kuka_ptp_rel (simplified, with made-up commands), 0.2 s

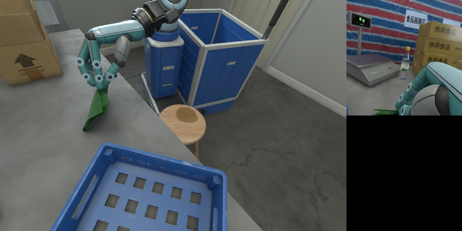R joints -71 13 25 100 82 -47 -17, 628 631 814, 38 44 -81, 92 -13 36, 0, tips 13 55 146, 24 60 149, 5 74 148, -15 71 144, -33 69 129. Camera 603 967 1068, -30 -57 -76, -93 36 10

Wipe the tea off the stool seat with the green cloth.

PTP_REL {A1 -1.28, A2 -0.48, A3 -0.02, A4 0.71, A5 1.52, A6 -1.35, A7 0.01}
SET_ring({ring_x 0.0, ring_y -1.3, ring_z -0.9})
